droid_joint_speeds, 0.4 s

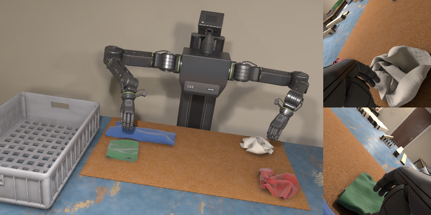R joints 112 76 -119 114 66 -41 37, 533 -320 94, 14 3 -99, 97 21 14, 41, tips 12 13 105, 18 66 105, 3 66 105, -11 66 102, -23 68 92. L joints 104 95 -106 119 98 -61 -20, 399 365 77, -9 7 -99, -75 66 12, 47, tips 12 -10 105, 17 -69 105, 4 -70 105, -11 -69 102, -23 -71 92. Torso joints 620. Base. Camera 1856 -92 807, -91 -6 -41, -11 99 10

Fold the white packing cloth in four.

[0.00, 0.00, 0.00, 0.00, 0.00, 0.00, 0.00, 0.49, 0.000, 0.000, 0.000, 0.000, 0.000, 0.000, 0.000, 0.000, 0.000, 0.000, 0.000, 0.000, 0.000, 0.000, 0.000, -0.12, 0.00, -0.14, -0.23, 0.48, 0.15, -1.02, 0.55, 0.001, -0.011, -0.001, 0.000, 0.008, 0.000, 0.000, 0.008, 0.000, 0.000, 0.006, 0.000, 0.000, 0.010, 0.000, 0.000, 0.000, 0.000, 0.000]
